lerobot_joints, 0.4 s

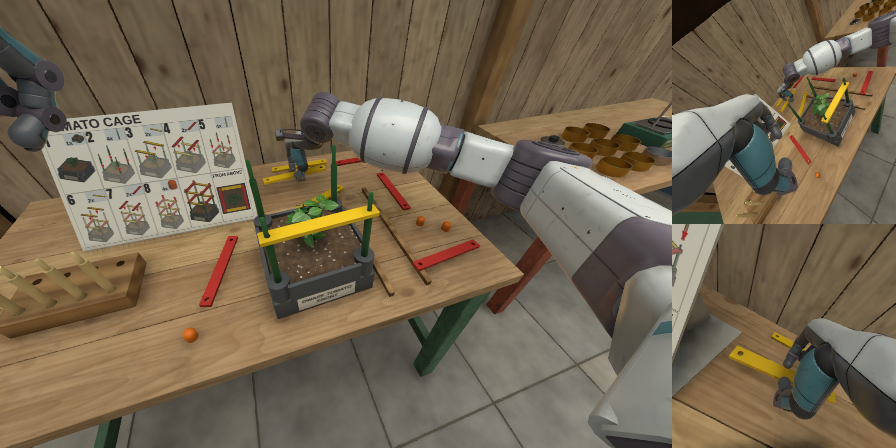R joints 102 52 -65 92 50 -64 54, 904 -311 48, 6 13 -99, 98 -19 4, 9, tips 24 36 133, 26 75 136, 9 56 79. L joints 139 53 -62 131 99 -83 39, 520 77 395, 0 0 -100, -71 70 0, 23, tips 24 -28 133, 25 -89 135, 9 -54 93. Torso joints 281. Base. Head -32 43. Camera 248 -44 494, 62 -39 -68, -53 -85 0
{"right_j1.pos": 101.9, "right_j2.pos": 52.2, "right_j3.pos": -65.5, "right_j4.pos": 92.1, "right_j5.pos": 50.2, "right_j6.pos": -64.0, "right_j7.pos": 54.3, "right_grip.pos": 7, "right_thumb_x.pos": 24.1, "right_thumb_y.pos": 36.4, "right_thumb_z.pos": 133.3, "right_index_x.pos": 26.5, "right_index_y.pos": 75.0, "right_index_z.pos": 135.6, "right_middle_x.pos": 8.9, "right_middle_y.pos": 55.9, "right_middle_z.pos": 78.5, "left_j1.pos": 139.4, "left_j2.pos": 53.1, "left_j3.pos": -62.4, "left_j4.pos": 131.4, "left_j5.pos": 99.1, "left_j6.pos": -82.9, "left_j7.pos": 39.1, "left_grip.pos": 20, "left_thumb_x.pos": 24.3, "left_thumb_y.pos": -27.9, "left_thumb_z.pos": 133.3, "left_index_x.pos": 24.9, "left_index_y.pos": -88.9, "left_index_z.pos": 135.0, "left_middle_x.pos": 8.5, "left_middle_y.pos": -54.4, "left_middle_z.pos": 92.8, "t1.pos": 280.6, "forward.pos": 0.0, "left.pos": 0.0, "turn_left.pos": 0.0, "pan.pos": -32.3, "tilt.pos": 43.2}

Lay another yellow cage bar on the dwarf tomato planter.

{"right_j1.pos": 105.6, "right_j2.pos": 55.8, "right_j3.pos": -65.0, "right_j4.pos": 102.0, "right_j5.pos": 52.4, "right_j6.pos": -71.3, "right_j7.pos": 59.2, "right_grip.pos": 0, "right_thumb_x.pos": 25.5, "right_thumb_y.pos": 47.5, "right_thumb_z.pos": 128.8, "right_index_x.pos": 28.3, "right_index_y.pos": 64.1, "right_index_z.pos": 130.4, "right_middle_x.pos": 8.9, "right_middle_y.pos": 56.0, "right_middle_z.pos": 78.4, "left_j1.pos": 139.6, "left_j2.pos": 53.0, "left_j3.pos": -62.4, "left_j4.pos": 131.2, "left_j5.pos": 99.3, "left_j6.pos": -83.1, "left_j7.pos": 39.1, "left_grip.pos": 20, "left_thumb_x.pos": 24.3, "left_thumb_y.pos": -27.9, "left_thumb_z.pos": 133.3, "left_index_x.pos": 24.7, "left_index_y.pos": -89.7, "left_index_z.pos": 134.7, "left_middle_x.pos": 8.6, "left_middle_y.pos": -54.8, "left_middle_z.pos": 92.3, "t1.pos": 278.7, "forward.pos": 0.0, "left.pos": 0.0, "turn_left.pos": 0.0, "pan.pos": -32.1, "tilt.pos": 43.1}
